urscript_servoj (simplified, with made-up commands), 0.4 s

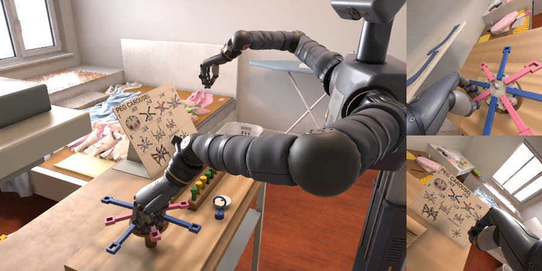R joints 119 67 -106 118 66 -72 64, 547 -307 1146, 14 -2 -99, 98 -17 14, 0, tips 14 39 123, 21 48 125, 4 50 125, -12 51 122, -28 53 109. L joints 109 62 -123 110 52 -65 93, 563 347 982, 4 -3 -100, -86 -51 -2, 7, tips 15 -35 124, 24 -57 126, 6 -58 125, -10 -43 56, -22 -41 51. Torso joints 727. Base. Camera 328 914 1486, 17 -89 -41, -98 -19 0
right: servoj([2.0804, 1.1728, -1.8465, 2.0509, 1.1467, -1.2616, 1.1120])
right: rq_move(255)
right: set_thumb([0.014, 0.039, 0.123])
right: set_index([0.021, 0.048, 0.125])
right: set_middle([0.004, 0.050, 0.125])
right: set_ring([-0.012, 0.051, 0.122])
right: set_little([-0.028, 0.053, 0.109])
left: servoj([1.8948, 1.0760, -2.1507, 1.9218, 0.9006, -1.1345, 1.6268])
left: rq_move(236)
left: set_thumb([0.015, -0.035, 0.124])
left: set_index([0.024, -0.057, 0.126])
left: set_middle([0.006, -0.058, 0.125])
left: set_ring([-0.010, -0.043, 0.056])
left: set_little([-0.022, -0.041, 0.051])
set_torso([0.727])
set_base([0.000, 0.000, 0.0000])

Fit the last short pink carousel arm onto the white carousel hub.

right: servoj([2.0751, 1.1730, -1.8497, 2.0534, 1.1393, -1.2573, 1.1172])
right: set_thumb([0.015, 0.043, 0.122])
right: set_index([0.022, 0.050, 0.125])
right: set_ring([-0.012, 0.052, 0.122])
left: servoj([1.8387, 1.0838, -2.0967, 1.9162, 0.8787, -1.1495, 1.6172])
left: rq_move(255)
left: set_thumb([0.016, -0.047, 0.120])
left: set_index([0.023, -0.050, 0.123])
left: set_middle([0.005, -0.051, 0.122])
left: set_ring([-0.010, -0.043, 0.055])
left: set_little([-0.021, -0.041, 0.052])
set_torso([0.730])
set_base([0.000, 0.000, 0.0001])
